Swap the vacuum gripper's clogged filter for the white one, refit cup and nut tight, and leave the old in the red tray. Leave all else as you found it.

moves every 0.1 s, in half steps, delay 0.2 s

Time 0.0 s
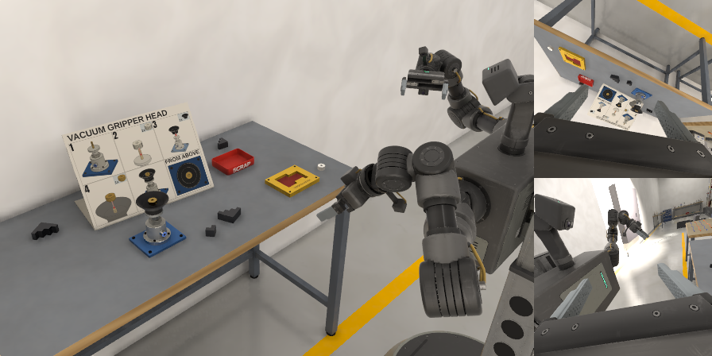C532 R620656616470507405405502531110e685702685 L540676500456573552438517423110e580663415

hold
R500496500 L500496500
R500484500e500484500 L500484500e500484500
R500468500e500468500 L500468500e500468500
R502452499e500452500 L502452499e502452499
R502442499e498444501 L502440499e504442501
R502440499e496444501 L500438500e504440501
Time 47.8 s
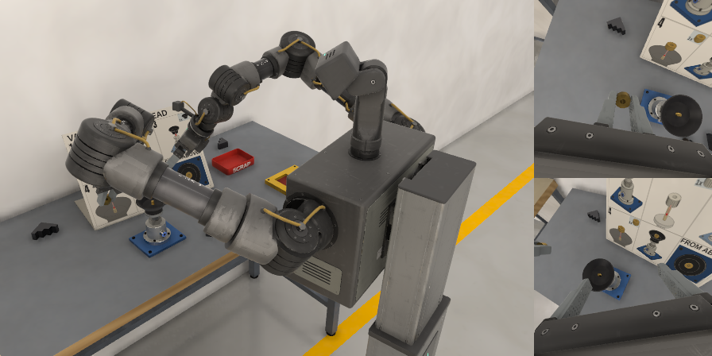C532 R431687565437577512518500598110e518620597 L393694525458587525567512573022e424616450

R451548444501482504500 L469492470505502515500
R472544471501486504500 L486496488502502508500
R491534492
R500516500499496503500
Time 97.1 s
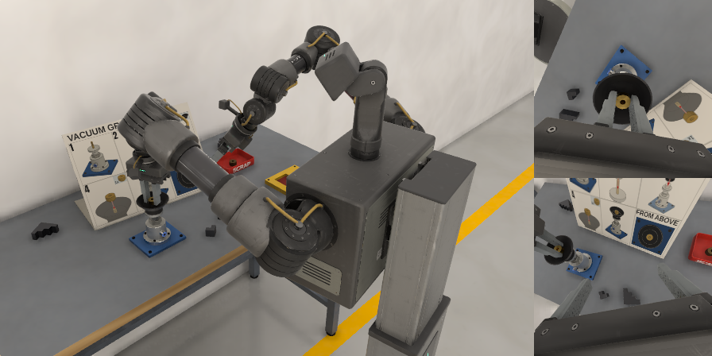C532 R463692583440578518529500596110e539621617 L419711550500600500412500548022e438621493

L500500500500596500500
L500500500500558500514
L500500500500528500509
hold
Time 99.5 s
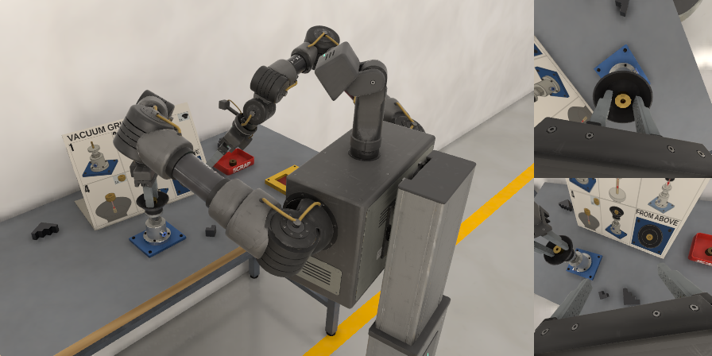C532 R463692584440578518529500596110e539621617 L419711550500600500502500400035e435627492

L502500499500370500500e500500500
L500500500500370500500e502496499
L500498500500372500500
L502498499500370500500e500502500
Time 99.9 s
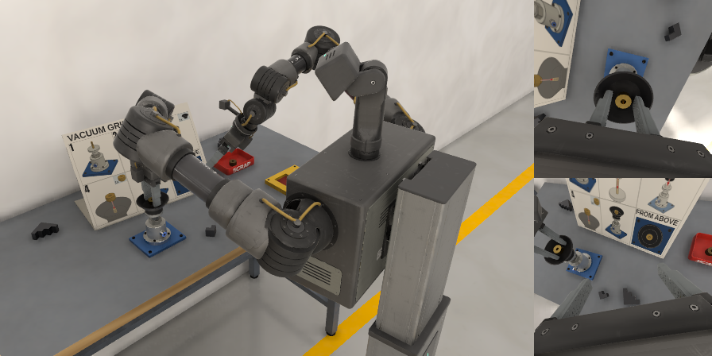C532 R463692584440578518529500596110e539621617 L419711550500600500576500435035e435628492

L500500500500372500500e502498499
L500500500500372500500e503496501
L500500500500372500500e500500500
L500500500500376500500
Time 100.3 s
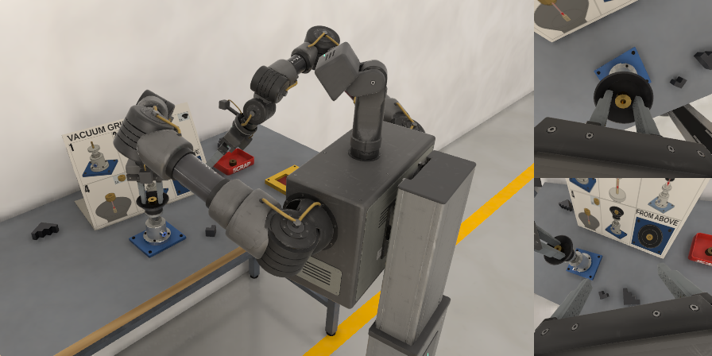C532 R463692584440578518529500596110e539621617 L419711550500600500599500513035e435627492

L499500498500408500500
L500500500500440500500e497508497
L500500500500474500500
hold
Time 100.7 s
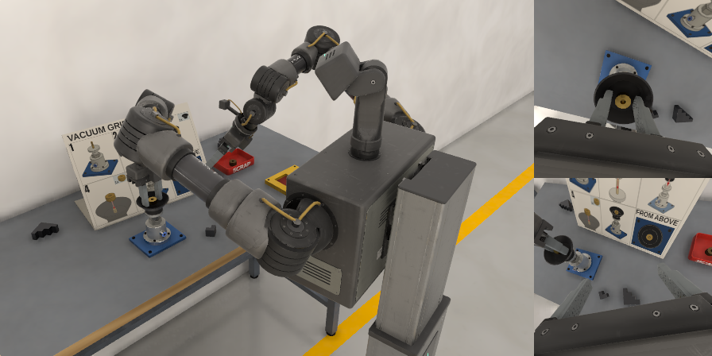C532 R463692584440578518529500596110e539621617 L419711550500600500562500578035e435629492

hold
L499500498500500500478
L499500498
hold
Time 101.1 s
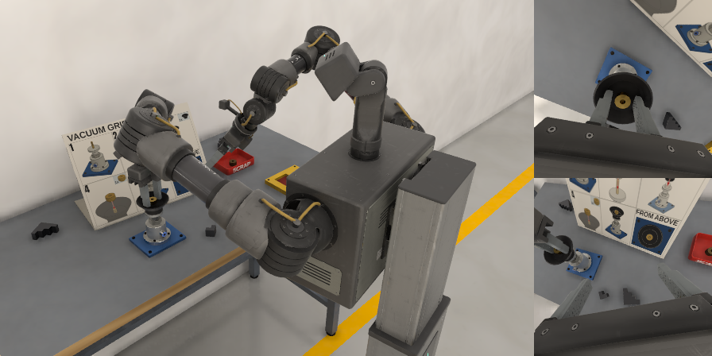C532 R463692584440578518529500596110e539621617 L419711550500600500553500585035e435629492

hold
hold
hold
L500498500500546500500
L500500500500594500500
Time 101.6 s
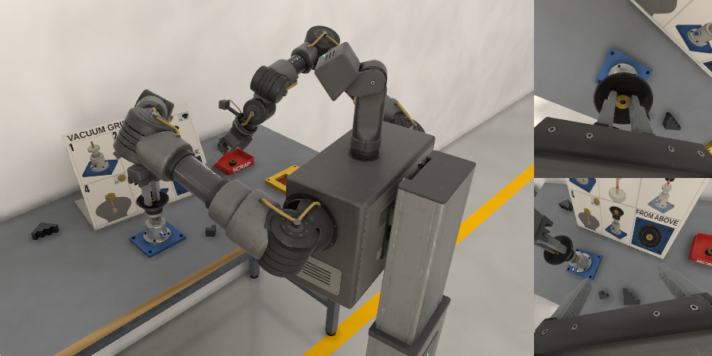C532 R463692584440578518529500596110e539621617 L419711550500600500553500585022e435629492

L500500500500626500500e513472500
L500500500500628500500
L499500498500628500500
L499500498500630500500
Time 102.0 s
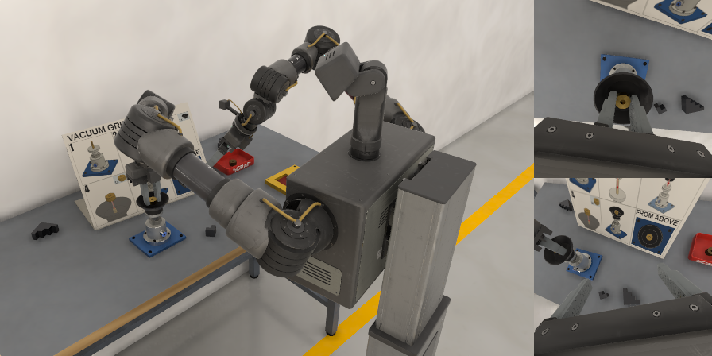C532 R463692584440578518529500596110e539621617 L419711550500600500586500552022e436626492

L499500498500628500500e504490501
L499500498500628500500e502496499
L499500498500628500500e500500500
L497500499500628500500e500502500
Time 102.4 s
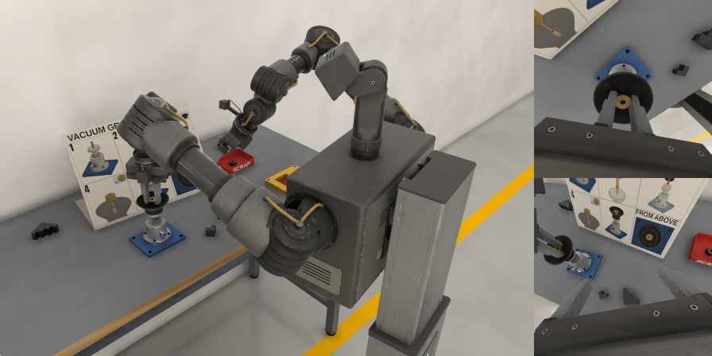C532 R463692584440578518529500596110e539621617 L420711550500600500596500471022e438622492

L497500499500628500500e498504501
L497500499500628500500e498502501
L497500499500630500500e500500500
L497500499500628500500e500500500
